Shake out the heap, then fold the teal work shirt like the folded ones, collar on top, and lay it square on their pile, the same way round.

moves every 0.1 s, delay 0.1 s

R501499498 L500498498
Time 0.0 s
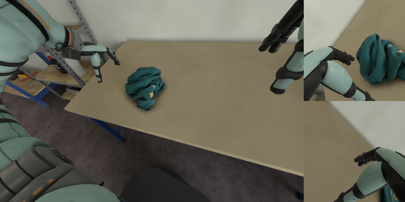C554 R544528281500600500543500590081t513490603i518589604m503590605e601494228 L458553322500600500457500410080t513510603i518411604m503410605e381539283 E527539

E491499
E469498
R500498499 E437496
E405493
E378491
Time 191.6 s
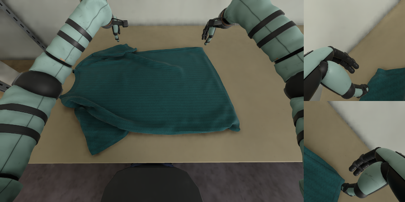C561 R569574376500600507499493600028t513520604i518559605m504560605e600548283 L460572380498598521509521403036t513485604i518436605m504436605e424557289 E500540

Le490471500
Le494470500
Le497470500
Le500471499
Le503472499
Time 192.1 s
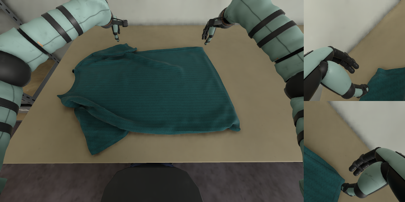C561 R569574376500600507499493600028t513520604i518559605m504560605e600547283 L460571380498598521510521403036t513485604i518436605m504436605e418541288 E500540

Le506473499
R500499498 Le509476500
hold
L499498498
hold
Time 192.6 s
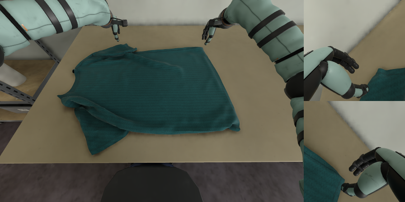C561 R569574376500600507499493600028t513520604i518559605m504560605e600548283 L460571380498598521509521403036t513485604i518436605m504436605e419527287 E500540

hold
hold
R500500500 L501501501499499500500
R500501502499501500500 L502503504497497500500
R500503505498501500500 L503505507496495499500
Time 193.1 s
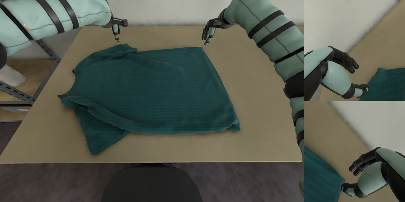C561 R569574376500600507499493600028t513520604i518559605m504560605e600548283 L460572381498598519511519402036t513485604i518436605m504436605e419527288 E500540

R500505507497500500500 L502507509495494499500
R500508507497500500500 L502510509494492499500
R500509506497500500500 L503512508493492499500
R500511504498500500500 L502514505495493499500
R500512501499500500500 L501515502497495500500
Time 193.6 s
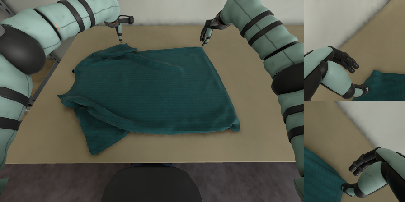C561 R569579380499600501499499600028t513520604i518559605m504560605e593548286 L462578386499600507524507403036t513485604i518436605m504436605e433532292 E500540

R500512499 L499514499
R499511499 L499512498500500500500
R498508499 L499510498
R499506498 L500507497
R500503498 L500503497
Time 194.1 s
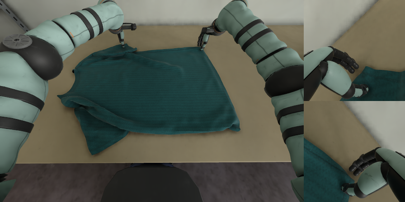C561 R569586381499600500499500600028t513520604i518559605m504560605e591551287 L462586387498600505526505404036t513485604i518436605m504436605e439537293 E500540

hold
L499498497
Lt500500501
hold
Lt499500501
L499498496
R500498497
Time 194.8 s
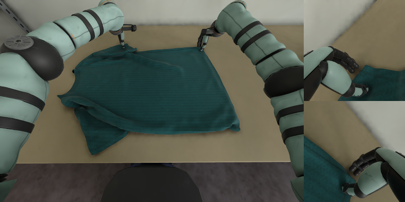C561 R569587381499600500499500600028t513520604i518559605m504560605e591551287 L462587387499600505526505404036t513485605i518436605m504436605e438538293 E500540

L499498496
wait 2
Lt500501499
L499499497
R499499498 L499500497
R499501498 L500501497
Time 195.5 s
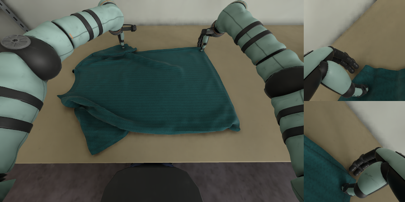C561 R569587381499600500499500600028t513520604i518559605m504560605e592551286 L461587387498600505526505404036t512485604i518436605m504436605e437538293 E500540

R499501498
R500501498 L499500498
L499501498
Rt500499501
R499501499 Lt501501501
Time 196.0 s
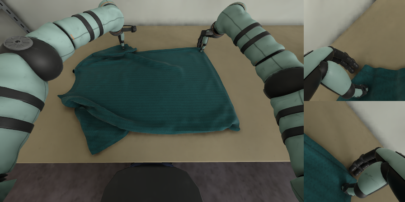C561 R569587381499600500499500600027t513520604i518559605m504560605e592552287 L461587387499600505526505404036t512485604i518436605m504436605e438538293 E500540

Rt499498501 L499501498
hold
Lt500502501
R500501499t500497501
hold
Lt500503500
Rt501496500
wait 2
Rt500504500i500494500m500495500 Lt500496500i500504500m500505500
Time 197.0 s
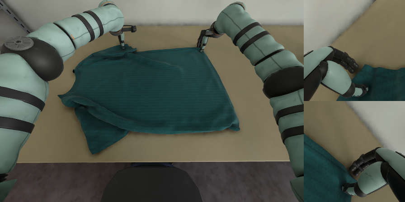C561 R569587381499600500499500600027t512520604i518559605m504560605e591552287 L461587387499600505526505404035t513484604i518436605m504436605e438539293 E500540

hold
R500500499i500494500m500495500 Lt500495500i500504500m500505500
R500500499t500505500i500494500m500495500 L499501499t500495500i500504500m500505500
Ri500494500m500495500 Li500504500m500505500
R500501499t500504500i500494500m500494500 Lt500496500i500504500m500505500
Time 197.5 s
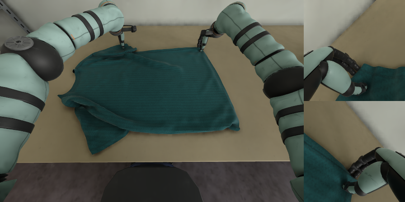C561 R569587381499600500499500600016t512524605i518552606m504553606e591552287 L462587387499600505526505404025t512480605i518442605m504443605e438539293 E500540

Rt500505500i500494500m500494500 L499500498t500495500i500504500m500505500
Rt500505500i500493500m500494500 Li500504500m500505500
Rt500506500i500493499m500494500 L499501499t500495500i500504500m500505500
Rt501507499i500492498m500494499 Lt500495500i500504500m500505500
Rt501507499m500494499 L499501498t501495500i500504500m500505500
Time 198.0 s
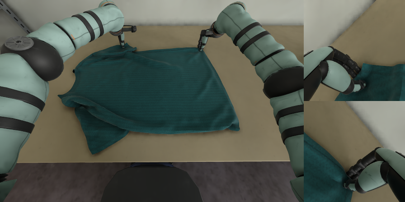C561 R569587381499600500499500600004t512527605i518544606m504544606e591552287 L462587387499600505526505404013t512475605i518448605m504450605e438539293 E500540

Rt501504499m500494499 Lt501495500i500504500m500505500
Rt502515495i498491496m500496498 Lt501495500i500504500m500505500
R500501499t503529487i497482491m501492495 Lt500495500i500504500m500506500
Rt505538479i496476486m501489492 Lt500494500i500505500m500506500
Lt500494499i500505500m500506499
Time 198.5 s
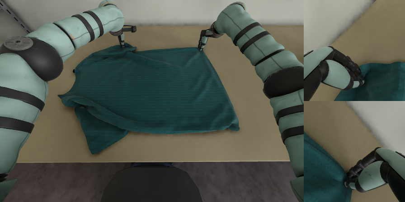C561 R569587381499600500499500600000t512529605i518542605m505541605e591552287 L462587387499600505526505404002t512470605i518453605m504457606e438538293 E500540

Lt500495500i500505500
Lt500498499i500506499
R500502499i496476486 Li500507498m500503499
Lt502482494i499510496m500507496
R500501499 Lt504469486i498517491m501512493
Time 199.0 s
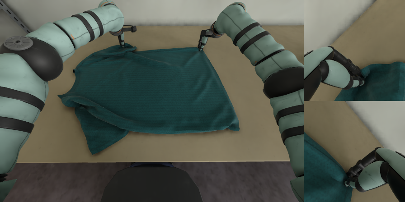C561 R569587381499600500499500600000t512530605i518541605m504540605e591552287 L461587387499600505526505404000t512471606i518458606m503459607e438538293 E500540

Lt506459478i497523487m502515491
hold
Lt506462478
Li497524486
Li497525486
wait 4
R500499499 L498495498501501500500
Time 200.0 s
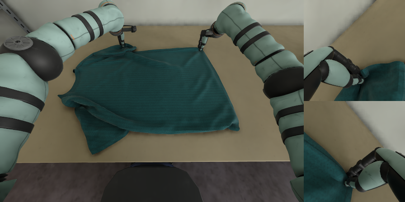C561 R569587381499600500499500600000t512530605i518541605m504540605e591552287 L461587387499600505526505404000t513468605i518457606m503461606e438538293 E500540

R500496498501500499500 L497489498502501501500
R500492497502500499500 L496482497502502501500
R500489496503500500500 L494475495503503500500
R499486494503500500500 L493471494504504500500
R499486493504501500500 L491469493504505501500
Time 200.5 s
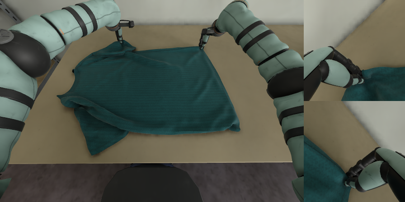C561 R569585380500600503499497600000t512530605i518541605m504540605e594551285 L460580386498600508523509403000t513467605i518457606m503461606e432534291 E500540

R499487493504500500500 L490469492504505501500
R500488493504500500500 L490471490504504500500
R500489492504500500500 L490472488503503500500
R500489490504500500500 L489473485502503500500e483486491
R500490489504500500500 L490474482502504500500
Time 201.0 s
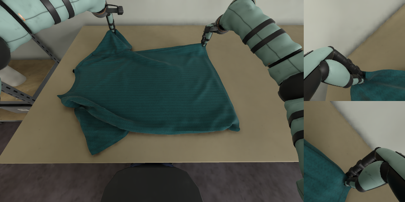C561 R569578377501599510500490599000t512530605i518541605m504540605e600551282 L455564383497599517515517403000t513467605i518457606m503461606e420526287 E500540

R500491487504500500500 L491475479502504500500
R500492486504500500500 L492479476503504501500t505462478
R500492486505500501500 L494481474504504501500
R500493485506499501500 L495484472504504500500
R500494485507499500500 L496487470504504500500
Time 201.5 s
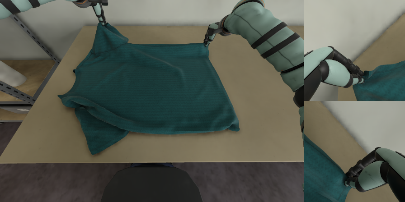C561 R570574372500598519500481598000t512530605i518541605m504540605e607551277 L450552372498597523508523403000t513467605i518457606m503462605e407519279 E500540

R500494486506500500500 L497490471504504500500
R500496488505500500500 L497492474503503500500
R500497490503500500500 L498495480502503500500
R500498493502500500500 L499497486
R500499496 L499498492500501500500
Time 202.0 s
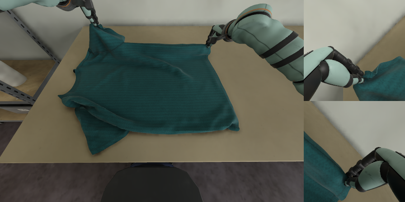C561 R570572365501596530500470596000t512530605i518541605m504540605e614552271 L449547358499595531501531405000t513467605i518457606m503462605e395517270 E500540

hold
R500498499
hold
hold
hold
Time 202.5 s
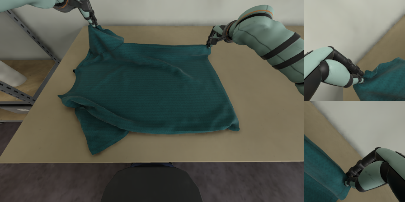C561 R570572365500595530500470595000t512530605i518541605m504540605e615552271 L449547356499595531500531405000t513467605i518457606m503462605e394517268 E500540

L501499500
R500499500
hold
R500498499
L499498499
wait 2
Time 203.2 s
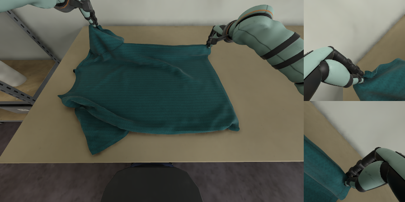C561 R570572365500595530500470595000t512530605i518541605m504540605e615552271 L449547357499595531500531405000t513467605i518457606m503462605e394517269 E500540

hold
hold
hold
hold
hold
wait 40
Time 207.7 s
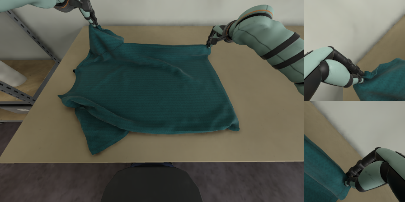C561 R570572365500595530500470595000t512530605i518541605m504540605e615552271 L449547357499595531500531405000t513467605i518457606m503462605e394517269 E500540

hold
hold
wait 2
R500499497501500500500 L500499493
R500499495502500500500 L499499487501501500500
R500498492503500500500 L498500481501502499500
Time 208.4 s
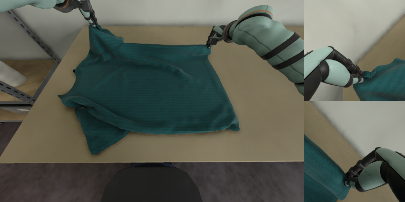C561 R570572365500595531500469595000t512530605i518541605m504540605e615552270 L449548356499595531500531405000t513466605i518457606m503462605e394517268 E500540

R500499490504500500500 L498501476501503499500e489497486
R500500489505500500500 L498504472501504500500e487499484
R500501488505500501500 L498506470501504500500
R500502488505500501500 L498508470501504500500
R500502488505500500500 L498511470501504500500
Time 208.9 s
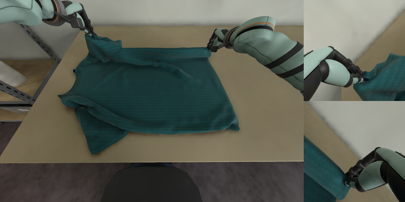C561 R570573360500592538500462592000t512530605i518541605m504540605e619553266 L448550343502594534495534406000t513466605i518457606m503462605e387517259 E500540

R500503488505500500500 L498514472501504500500
R500505489505500500500 L499516474501504500500
R500506489504500500500 L501519476501504499500
R500506489504500500500e505503493 L501521478501504499500
R500507490504500500500 L500522479501504500500
